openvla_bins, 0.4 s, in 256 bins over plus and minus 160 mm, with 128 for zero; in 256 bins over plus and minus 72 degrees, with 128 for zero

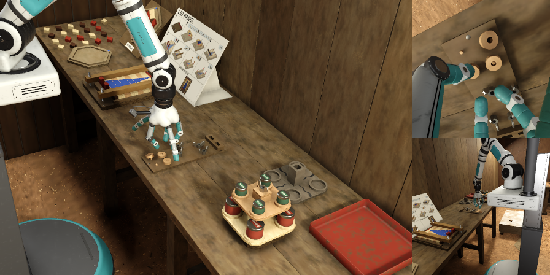R -145 16 1653, -6 83 56, 73 -35 58, 37, tips 0 -27 146, 112 -36 129, 15 22 147, -16 22 147, -113 -37 129. Base. Camera 1827, 5 -83 -56

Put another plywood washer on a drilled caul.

132 131 129 128 122 123 60 128 128 128 128 128 128 128 128 128 128 128 128 128 128 128 128 128 128
